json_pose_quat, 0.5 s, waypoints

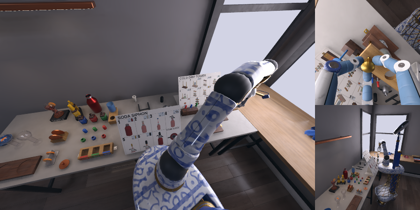R 130 -563 292, 3 -6 -100, 17 98 -5, 20, tips 0 -17 146, 17 10 146, -16 9 146. Base. Camera 6 109 790, 56 -35 -75, -53 -85 0
{"arm": {"position": [0.130, -0.563, 0.292], "rotation": [0.018, 0.087, 0.996, -0.028], "gripper": 0.020, "thumb": [0.000, -0.017, 0.146], "index": [0.017, 0.010, 0.146], "middle": [-0.016, 0.009, 0.146]}, "base": [0.000, 0.000, 0.000]}

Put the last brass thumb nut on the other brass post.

{"arm": {"position": [0.130, -0.563, 0.281], "gripper": 0.005, "thumb": [0.000, -0.008, 0.142], "index": [0.006, 0.004, 0.141], "middle": [-0.007, 0.003, 0.141]}}
